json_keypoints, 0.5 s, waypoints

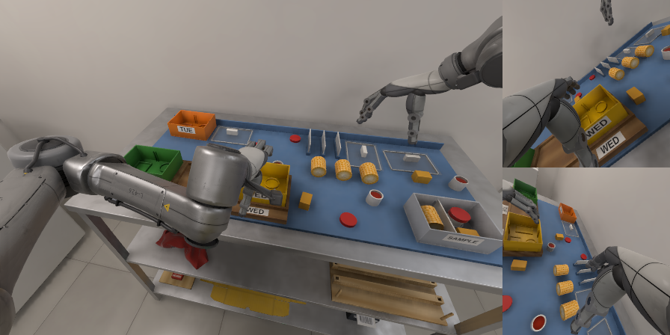R 589 -326 214, 0 0 -100, 82 57 0, 104, tips 9 -10 133, 25 112 135, 6 113 135, -11 113 131. L 505 -16 107, 22 -7 -97, -93 30 -23, 104, tips 6 30 124, 25 -141 113, 7 -137 117, -13 -133 115. Base. Head 0 42. Camera 139 -2 495, 74 0 -67, 0 -100 0
{"right": {"points": [588.9, -326.2, 334.0, 538.4, -361.8, 214.0, 639.6, -290.8, 214.0], "thumb": [8.7, -10.1, 133.0], "index": [24.9, 112.3, 134.9], "middle": [6.5, 112.7, 135.3], "ring": [-11.4, 113.2, 131.3]}, "left": {"points": [478.4, -7.9, 223.5, 447.8, 2.3, 92.4, 562.3, -34.7, 121.2], "thumb": [6.4, 29.8, 123.9], "index": [25.0, -140.6, 113.4], "middle": [6.7, -137.2, 116.7], "ring": [-12.9, -133.4, 114.7]}, "base": [0.0, 0.0, 0.000], "head": [-0.002, 0.732]}

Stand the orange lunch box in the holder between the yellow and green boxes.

{"right": {"points": [588.9, -326.0, 334.0, 538.4, -361.9, 214.0, 639.7, -290.9, 214.0], "thumb": [8.8, -9.9, 133.1], "index": [24.9, 112.2, 134.9], "middle": [6.5, 112.7, 135.4], "ring": [-11.4, 113.1, 131.4]}, "left": {"points": [483.5, -5.3, 232.2, 452.9, 4.9, 101.1, 567.4, -32.2, 129.9], "thumb": [6.3, 32.5, 120.2], "index": [24.9, -136.6, 117.4], "middle": [6.3, -136.9, 117.8], "ring": [-11.5, -135.7, 115.4]}}
